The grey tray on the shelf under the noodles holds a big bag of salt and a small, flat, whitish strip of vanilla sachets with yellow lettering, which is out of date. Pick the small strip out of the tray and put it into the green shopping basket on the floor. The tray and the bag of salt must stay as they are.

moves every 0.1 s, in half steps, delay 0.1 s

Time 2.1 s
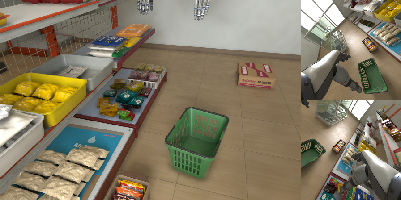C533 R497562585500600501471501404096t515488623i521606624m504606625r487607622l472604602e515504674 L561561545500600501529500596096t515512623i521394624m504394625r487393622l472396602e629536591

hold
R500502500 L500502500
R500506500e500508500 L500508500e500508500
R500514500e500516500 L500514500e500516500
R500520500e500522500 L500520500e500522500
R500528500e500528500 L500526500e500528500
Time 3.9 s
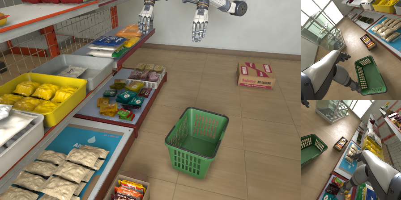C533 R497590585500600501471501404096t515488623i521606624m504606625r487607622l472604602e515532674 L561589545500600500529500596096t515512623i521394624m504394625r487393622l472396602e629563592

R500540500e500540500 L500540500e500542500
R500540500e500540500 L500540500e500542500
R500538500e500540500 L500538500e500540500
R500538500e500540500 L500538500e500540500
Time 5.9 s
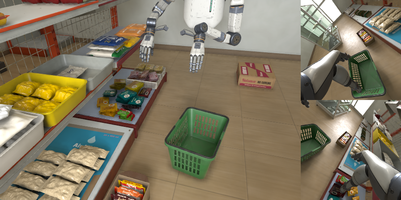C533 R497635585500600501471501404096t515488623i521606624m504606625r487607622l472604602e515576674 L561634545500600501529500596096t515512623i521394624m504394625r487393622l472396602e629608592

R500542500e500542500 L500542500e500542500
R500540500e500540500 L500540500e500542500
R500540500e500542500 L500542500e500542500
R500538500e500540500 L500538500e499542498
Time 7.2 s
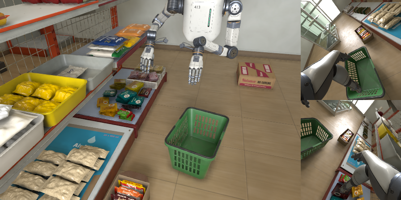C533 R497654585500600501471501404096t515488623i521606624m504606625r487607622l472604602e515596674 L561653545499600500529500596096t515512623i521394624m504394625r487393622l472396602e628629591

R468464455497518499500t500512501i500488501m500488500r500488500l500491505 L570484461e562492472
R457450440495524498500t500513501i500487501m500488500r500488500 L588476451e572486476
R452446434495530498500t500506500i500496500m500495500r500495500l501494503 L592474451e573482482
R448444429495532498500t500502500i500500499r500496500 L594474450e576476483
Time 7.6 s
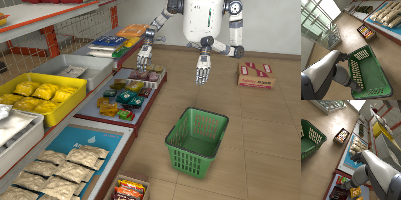C533 R491647577501600498460499408081t515499624i521594626m504596625r488596622l472597606e510602667 L573650538499600501529500596096t515512623i521394624m504394625r487393622l472396602e639627587

R445442428495532498500t500507501i500496500m500498500l500498501 L593474449e576470483
R443442429492532497500t500502500i500497500m500497500 L593474449
R443446429492532497500t500509500i500496501 L594474450
R442446430493532499500t500498500i500501500m500499500 L592474451
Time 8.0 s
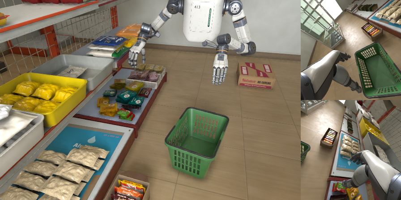C533 R479635562502600494439496421072t515504625i521591625m504593625r488592622l472594608e498609649 L594644527499600501529499596096t515512623i521394624m504394625r487393622l472396602e655621583

R439446429493532499500t500497500i500501500m500499500 L590474452
R435448431493532499500 L585476455
R432450432493534499500 L576480459
R428452434493534499500 L563482465
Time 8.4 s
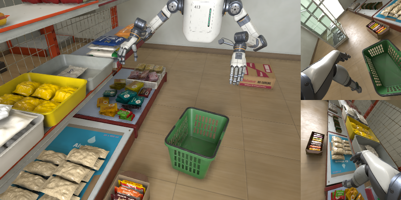C533 R467625548501599489423494436073t515503625i521591626m504592625r488592622l472593608e489608628 L611639518500600501529500596096t515512623i521394624m504394625r487393622l472396602e669611582

R424456436492534497500 L551486472
R419462438492534497500 L532492483
R415470444491534500500
R410482453491532500500
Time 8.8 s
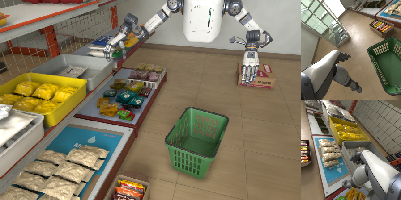C533 R449614533500599484408494461074t515502625i521591626m504591625r488592622l472593608e484602609 L624636510499600501529499596096t515512623i521394624m504394625r487393622l472396602e674606582

R411494464493530499500
R415506477494526501500
R425516490495520502500
R438522500496514502500
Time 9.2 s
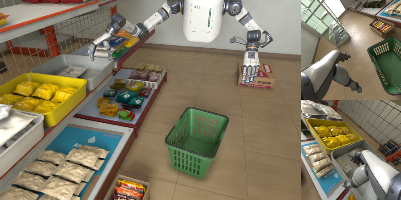C533 R431612526498598481402494481074t515502625i521591626m504591625r488592622l472593608e484594595 L624636510500600501529499596096t515512623i521394624m504394625r487393622l472396602e674606582

R455520503498508501500
R475514503498504501500
R492506502
hold
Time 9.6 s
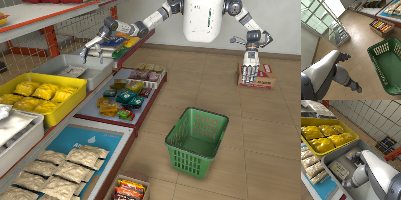C533 R419616526496598479401494491074t515502625i521591626m504591625r488592622l472593608e483591593 L624636510500600501529499596096t515512623i521394624m504394625r487393622l472396602e674606582

hold
R493522499
R483544497499502498500
R482556495499504498500
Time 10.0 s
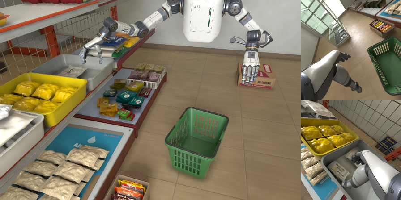C533 R418617526495598479401493491074t515502625i521591626m504591625r488592622l472593608e483591593 L624636510500600501529499596096t515512623i521394624m504394625r487393622l472396602e674606582

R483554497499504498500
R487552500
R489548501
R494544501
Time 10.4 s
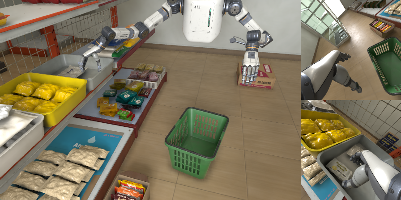C533 R415629526496598479400495493074t515502625i521591626m504591625r488592622l472593608e485592591 L624636510500600501529499596096t515512623i521394624m504394625r487393622l472396602e674606582

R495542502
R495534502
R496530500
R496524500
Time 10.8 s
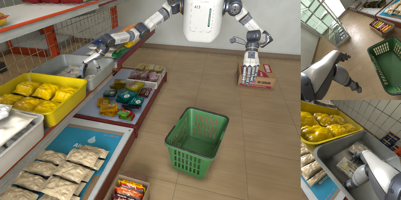C533 R413638526496598479400495493074t515502625i521591626m504591625r488592622l472593608e486592590 L624636510500600501529499596096t515512623i521394624m504394625r487393622l472396602e674606582

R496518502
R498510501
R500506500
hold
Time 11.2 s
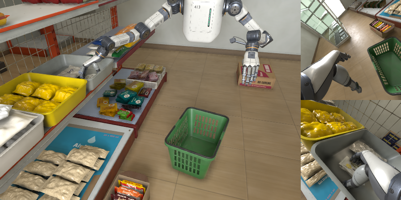C533 R413642526496598478400494493074t515502625i521591626m504591625r488592622l472593608e486592588 L624636510500600501529499596096t515512623i521394624m504394625r487393622l472396602e674606582

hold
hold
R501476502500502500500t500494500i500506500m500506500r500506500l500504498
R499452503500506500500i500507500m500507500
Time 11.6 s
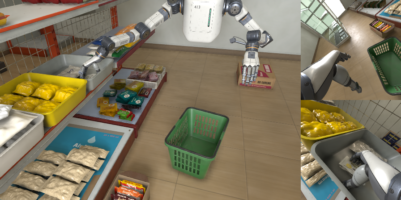C533 R413642526496598479400494493074t515502625i521591626m504591625r488592622l472593608e486592588 L624636510500600501529499596096t515512623i521394624m504394625r487393622l472396602e674606582

R499446507501516502500i500504500m500505500
R501456511501526506500
R501474513501532506500
R503496512501532506500
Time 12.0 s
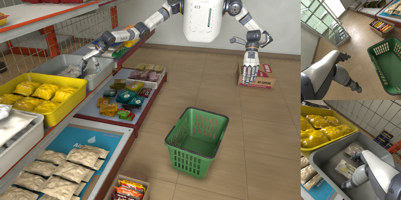C533 R412633528493598479400493502086t515496625i521598626m504598625r488598622l473594607e486592589 L624636510500600501529499596096t515512623i521394624m504394625r487393622l472396602e674606582

R502516508502524504500
R500532504501514502500
R498536501
R497534499
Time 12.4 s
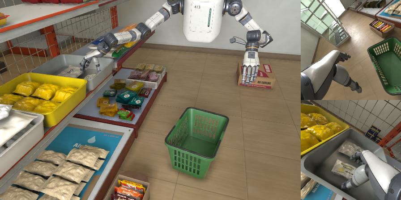C533 R412635530485597482403489523086t515496625i521597626m504598625r488598622l473594607e488592586 L624636510500600501529499596096t515512623i521394624m504394625r487393622l472396602e674606582

R496528500
R496522502
R498512501
R500504500
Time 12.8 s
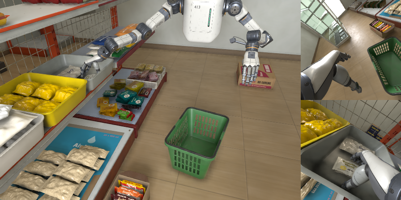C533 R412641530484597482403489523086t515496625i521597626m504598625r488598622l473594607e488592585 L624636510500600501529499596096t515512623i521394624m504394625r487393622l472396602e674606582

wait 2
Rt500501500i500499500m500498500r500498500l500498501
Rt500511500i500489500m500488500r500488500l500487502
hold
Rt500509500i500490500m500488500r500488500l500487500
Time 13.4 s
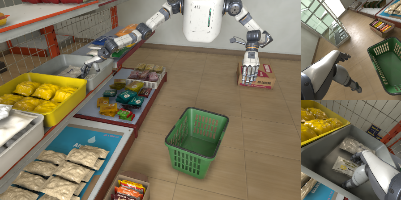C533 R412641530484597482403489523073t515502625i521590626m504591625r488591622l473586610e489592585 L624636510500600501529499596096t515512623i521394624m504394625r487393622l472396602e674606582

Rt500509500i500490500m500488500r500488500l500496500
Rt500509500i500489500m500488500r500489500l500496500
Rt500508500i500490500m500495500r500495500
Rt500508500m500496500r500497500
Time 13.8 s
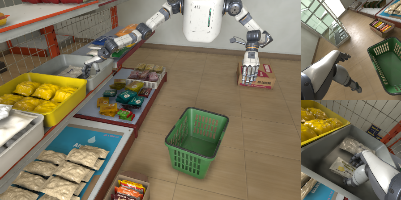C533 R412641530484597482403489523048t515513625i521578626m504576626r488576622l473577609e489592585 L624636510500600501529499596096t515512623i521394624m504394625r487393622l472396602e674606582

Rt500502499r500493500l500495500
Rt500506499i500495499m500494499r500492500l500493500
Rt501511498i500492499m500493499r500492500l500492500
Rm500494499
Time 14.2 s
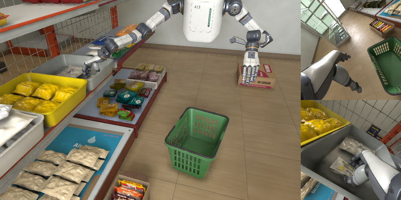C533 R412641530484597482403489523041t515517624i521573626m504574625r488571622l473572609e489592585 L624636510500600501529499596096t515512623i521394624m504394625r487393622l472396602e674606582

Rt500507499i500495499m500495499r500495500l500496500
R500502500t499502500m500496500r500495500l500496500
Rt499500500i500499500r500495500
Rt499499500l500497500
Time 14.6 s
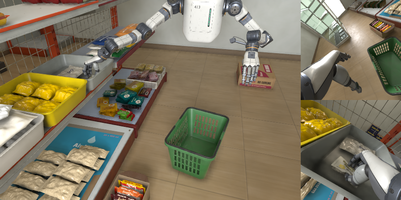C533 R412641530484597482403489523026t516525624i521565624m504567625r487565622l472565609e489592585 L624636510500600501529499596096t515512623i521394624m504394625r487393622l472396602e674606582

Rm500498500r500497499l500498500
R500502500
Rt499500500l500499500
R500502500r500498500
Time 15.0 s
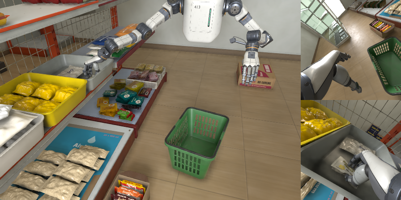C533 R412642530484597482403489523027t516523624i521565625m504566625r487562622l472563609e489592585 L624636510500600501529499596096t515512623i521394624m504394625r487393622l472396602e674606582

hold
hold
hold
R500486500
R500464500501500502500
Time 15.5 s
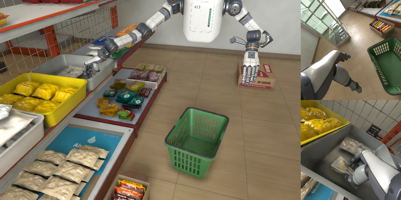C533 R412642530484597482403489523027t515523624i521565625m504566625r487561622l472562609e489592585 L624636510500600501529499596096t515512623i521394624m504394625r487393622l472396602e674606582

R503438501502502504500
R504422500502502504500
R508412498500500504500e484490509
R512412497501500506500e487488506
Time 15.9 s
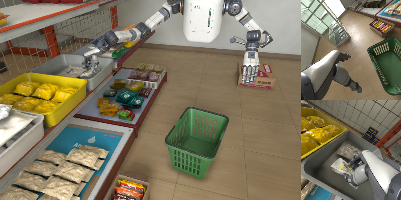C533 R412627530482597483404486524028t515522624i521565625m504565625r487561622l472562609e487592586 L624636510500600501529499596096t515512623i521394624m504394625r487393622l472396602e674606582

R514420496502502505500e493484499
R514432496502502505500
R510454498
R504482498501500502500
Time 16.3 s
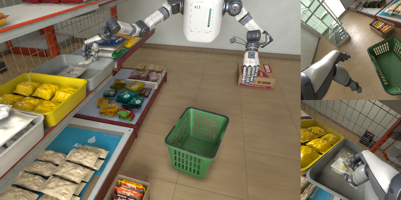C533 R415611529477596484405481524028t515522624i521565625m504565625r487561622l472562609e485589587 L624636510500600501529499596096t515512623i521394624m504394625r487393622l472396602e674606582

hold
hold
hold
hold
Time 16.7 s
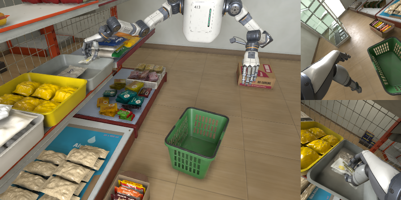C533 R415610529477596485405481524028t515522624i521565625m504565625r487561622l472562609e485588586 L624636510500600501529499596096t515512623i521394624m504394625r487393622l472396602e674606582

hold
hold
Re494496507
Re486488513
Re481482517
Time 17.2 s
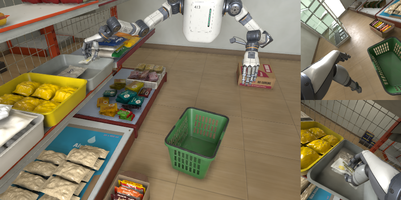C533 R415610529477596485405481524028t515522624i521565625m504565625r487561622l472562609e485588587 L624636510500600501529499596096t515512623i521394624m504394625r487393622l472396602e674606582

Re481480517
Re481478517
R501500497e482474515
Re486476513
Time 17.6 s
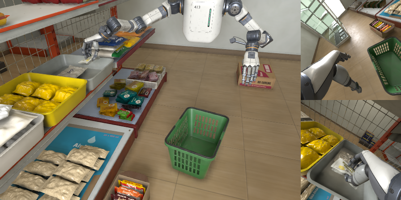C533 R415610529477596485405481524028t515522624i521565625m504565625r487561622l472562609e481584590 L624636510500600501529499596096t515512623i521394624m504394625r487393622l472396602e674606582

Re488478512
Re488476512
Re489474509
Re491474509
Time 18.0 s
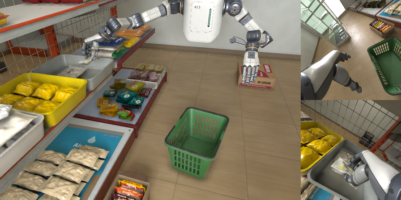C533 R415610529477596485405481525028t515522624i521565625m504565625r487561622l472562609e478578593 L624636510500600501529499596096t515512623i521394624m504394625r487393622l472396602e674606582

R500500500e492476506
Re493474508
Re494476505
R506500499499498498500e493478510
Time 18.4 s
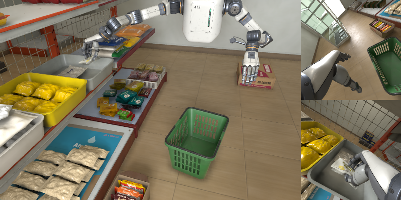C533 R415610529477596485405481525028t515522624i521565625m504565625r487561622l472562609e476573594 L624636510500600501529499596096t515512623i521394624m504394625r487393622l472396602e674606582

R532498492501494497500e494486511
R560496486500490496500
R583496480501486493500
R596500478503484492500
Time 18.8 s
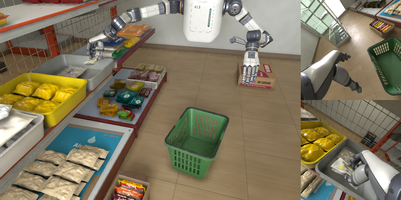C533 R424610527480596483403483519028t515522624i521565625m504565625r487561622l472562609e474570596 L624636510500600501529499596096t515512623i521394624m504394625r487393622l472396602e674606582

R604504477503482492500
R605508479503482492500
R605512480504482489500e503498492
R605516480504480489500e505496487
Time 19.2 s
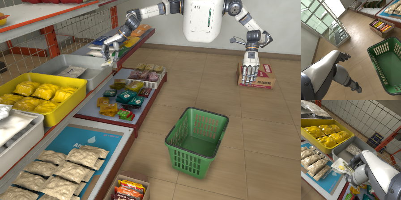C533 R446611522487598483401488506028t515522624i521565625m504565625r487561622l472562609e474571597 L624636510500600501529499596096t515512623i521394624m504394625r487393622l472396602e674606582

R603520486504480489500e507504486
R602526487504480489500e509512485
R602528488504478489500e511516482
R601530491504478489500e513518481
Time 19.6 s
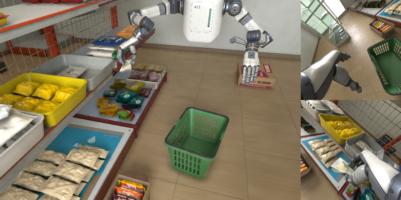C533 R469616518497599484400496491028t515522624i521565625m504565625r487561622l472562609e476572594 L624636510500600501529499596096t515512623i521394624m504394625r487393622l472396602e674606582

R600534492504478489500e514514478
R600538492504478489500
R599540495503478488500
R596542498503478488500
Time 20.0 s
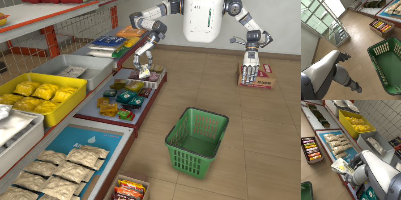C533 R491623516507599487403504475028t515522624i521565625m504565625r487561622l472562609e479576589 L624636510500600501529499596096t515512623i521394624m504394625r487393622l472396602e674606582

R596546498504478489500
R594548499504478489500t500497500i500508500m500509500r500514500l500509500
R594550499504476489500t500497501i500508501
R592552500502478490500l501509500
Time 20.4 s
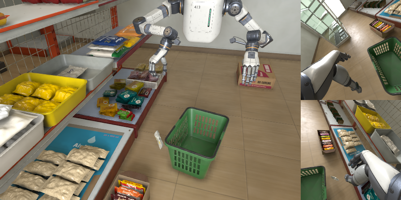C533 R513634516517598492409512459032t515522624i521569625m504569625r487567622l472567609e484582584 L624636510500600501529499596096t515512623i521394624m504394625r487393622l472396602e674606582

R592556500502478490500l500507500
R590558500504478489500
R586560500504478489500
R584564501504480489500
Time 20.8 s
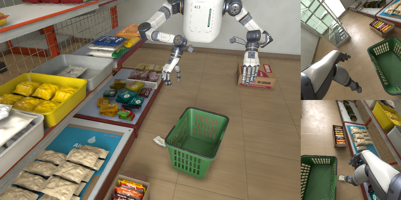C533 R533646516525597498419520445038t515520625i521573626m504574625r487574622l472576609e492590579 L624636510500600501529499596096t515512623i521394624m504394625r487393622l472396602e674606582

R580570501502480490500
R577574500502482490500e545532488
R572578500502482490500e548530489
R570582499500484491500e551532492
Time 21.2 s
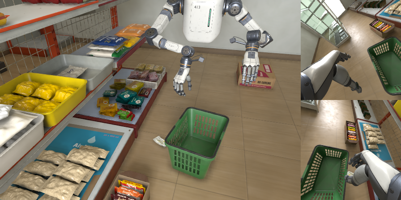C533 R550661516532595505429527435038t515520625i521573626m504574625r487574622l472576609e502598576 L624636510500600501529499596096t515512623i521394624m504394625r487393622l472396602e674606582

R562588500501486493500
R553590500502488495500
R546596499502488495500
R537596499500492496500
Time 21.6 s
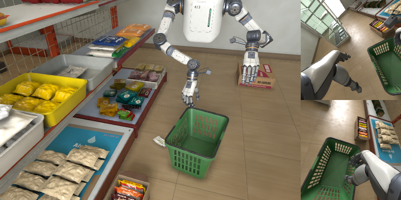C533 R563681516536593510438532428038t515520625i521573626m504574625r487574622l472576609e514605575 L624636510500600501529499596096t515512623i521394624m504394625r487393622l472396602e674606582

R526592499498494496500
R517586499499496498500
R508572498
R505558498
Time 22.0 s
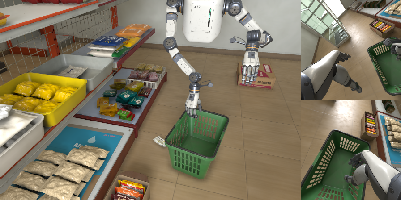C533 R569700516537592512443533425038t515520625i521573626m504574625r487574622l472576609e530611576 L624636510500600501529499596096t515512623i521394624m504394625r487393622l472396602e674606582

R499536498
hold
hold
hold
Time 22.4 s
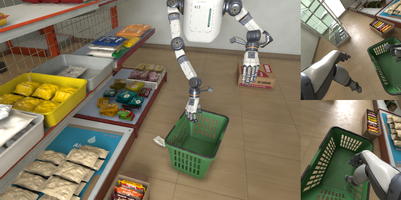C533 R569706516537592512443533425038t515520625i521573626m504574625r487574622l472576609e541611576 L624636510500600501529499596096t515512623i521394624m504394625r487393622l472396602e674606582

hold
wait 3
R484490507498500501500t500492500i500509500m500508500r500508500l500508500
R467480515495502502500t500480500i500521500m500520500r500516500l500518498e414506509
R456474520494502505500t500479500i500521500m500520500r500518500l500519497e407502512
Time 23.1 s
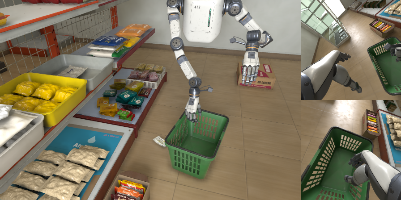C533 R568706516537592511442532425042t515518625i521575626m504576625r487576622l472578610e538612576 L624636510500600501529499596096t515512623i521394624m504394625r487393622l472396602e674606582

R447468529494502505500r500514499e404498522
R429462537490504507500m500505500e394494533
R419460544488506508500e396488541
R418462546489506509500r500501500
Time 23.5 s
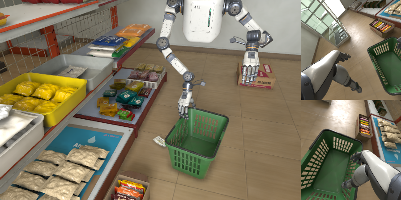C533 R556699522533594504439525425082t515498625i521596626m504595625r487595621l472596607e516612581 L624636510500600501529499596096t515512623i521394624m504394625r487393622l472396602e674606582

R419466548489504509500
R415470550488504508500
R414476552488506508500e430478558
R418482551489506509500e442476555
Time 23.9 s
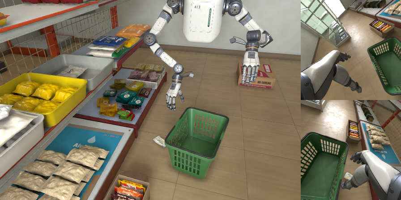C533 R537691532526596494434513426083t515497625i521596626m504596625r487596621l472596607e497608593 L624636510500600501529499596096t515512623i521394624m504394625r487393622l472396602e674606582

R423488548489504509500e452476555
R430492545490504507500
R443496539492504506500
R453500532494504505500
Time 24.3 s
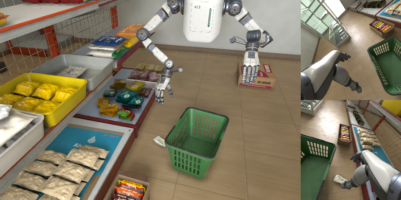C533 R522688541520597486432503427083t515497625i521596626m504596625r487596621l472596607e486603605 L624636510500600501529499596096t515512623i521394624m504394625r487393622l472396602e674606582

R473502519
R490500507
hold
hold
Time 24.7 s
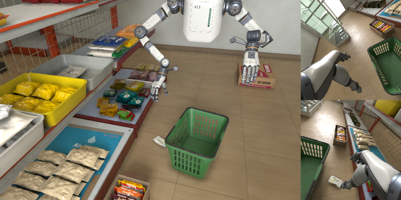C533 R514688547517597482430499428083t515497625i521596626m504596625r487596621l472596607e483601611 L624636510500600501529499596096t515512623i521394624m504394625r487393622l472396602e674606582

hold
R500504500 L500504500
R500512500e498510496 L500512500e503510501
R500522500e498522496 L500522500e503522501
R500530500e497532499 L500530500e503532501
